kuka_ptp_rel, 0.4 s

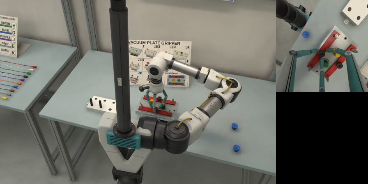R joints 93 37 -79 117 -86 100 -101, 399 -64 116, 0 0 -100, 100 2 0, 35, tips 0 -25 199, 21 12 199, -20 12 199. Torso joints 306. Base. Camera -662 -225 1246, 71 17 -68, 22 -98 -2

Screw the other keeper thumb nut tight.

PTP_REL {A1 -1.31, A2 -0.12, A3 1.47, A4 -0.02, A5 -0.60, A6 1.01, A7 -44.11}
GRIP(23.3)
SET_thumb({thumb_x 0.0, thumb_y 7.2, thumb_z -0.1})
SET_index({index_x -7.0, index_y -4.1, index_z 0.1})
SET_middle({middle_x 7.2, middle_y -4.1, middle_z 0.0})
